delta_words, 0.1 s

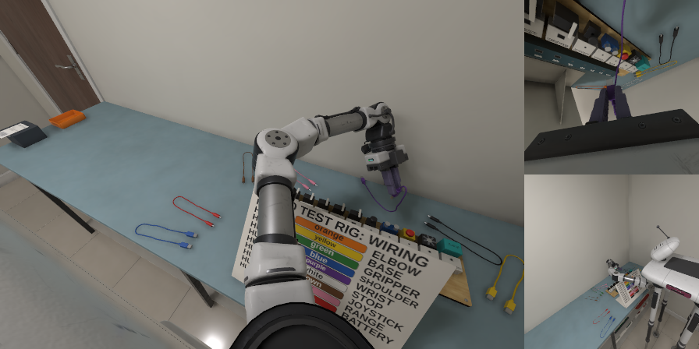R 394 461 398, 29 71 -64, 91 0 42, 13. Base. Camera 644, 0 71 71, 100 0 0

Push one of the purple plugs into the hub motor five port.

R left 31 down 42 near 31 cw 20 close 12 B500500500
